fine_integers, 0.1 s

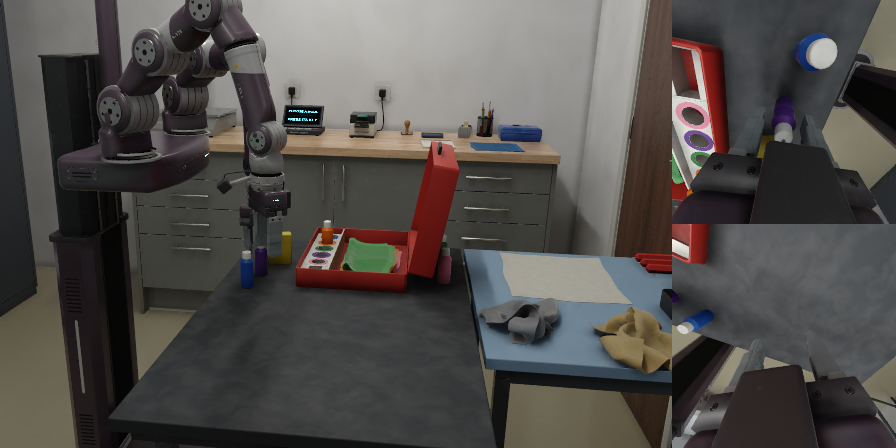R 394 -306 170, -1 1 -100, 56 -83 -1, 61. L 318 -38 62, 1 0 -100, -100 2 -1, 52. Base. Camera 668 -1562 586, -10 96 -28, 99 11 1
39429,-30574,17000,-29973,-9140,69,6091,31840,-3789,6244,-22018,22393,-113,5196,0,0,0

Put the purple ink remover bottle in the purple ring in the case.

39420,-30564,17000,-29977,-9143,77,6091,31820,-3846,5669,-22014,22391,-169,5196,1,10,1
